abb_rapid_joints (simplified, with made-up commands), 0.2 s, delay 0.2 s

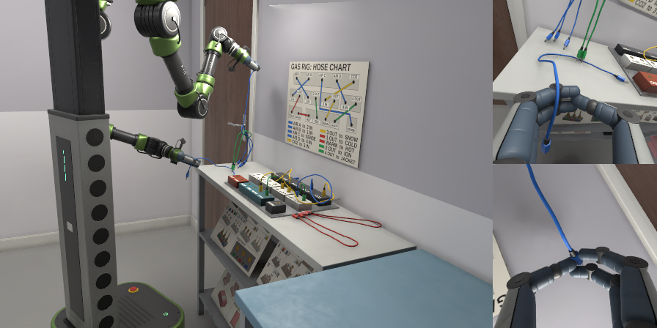R joints -17 29 123 -53 -110 -63, 659 -174 1337, 90 -4 -44, 22 90 37, 0, tips 0 -6 129, 12 13 132, -12 -1 128. L joints -28 -20 90 95 -44 7, 414 -53 890, 77 -49 -41, -46 -87 19, 0, tips 0 3 129, 12 -2 131, -12 -3 130. Torso joints 744. Base. Camera -721 -1387 1334, 72 65 -24, 68 -73 3
T_ROB_R: MoveAbsJ [-17.1,29.1,122.9,-52.7,-110.2,-62.8], v10, fine, tool0;
T_ROB_R: g_MoveTo 0.0;
T_ROB_R: Set_thumb [0.0,-6.3,129.3];
T_ROB_R: Set_index [11.5,12.9,131.9];
T_ROB_R: Set_middle [-11.5,-1.0,127.9];
T_ROB_L: MoveAbsJ [-28.1,-19.6,89.6,95.0,-43.6,6.7], v10, fine, tool0;
T_ROB_L: g_MoveTo 0.0;
T_ROB_L: Set_thumb [0.0,3.4,129.0];
T_ROB_L: Set_index [11.5,-2.1,130.6];
T_ROB_L: Set_middle [-11.5,-2.6,130.4];
Set_torso [744.4];
Set_base [0.0,0.0,0.0];

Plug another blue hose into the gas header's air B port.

T_ROB_R: g_MoveTo 0.4;
T_ROB_R: Set_thumb [0.0,4.4,124.7];
T_ROB_R: Set_index [11.5,-12.0,107.0];
T_ROB_R: Set_middle [-11.5,-7.9,122.3];
T_ROB_L: MoveAbsJ [-27.9,-19.7,90.5,93.8,-44.0,8.3], v30, fine, tool0;
T_ROB_L: Set_thumb [0.0,-2.7,124.9];
T_ROB_L: Set_index [11.5,3.3,127.3];
T_ROB_L: Set_middle [-11.5,2.7,127.9];
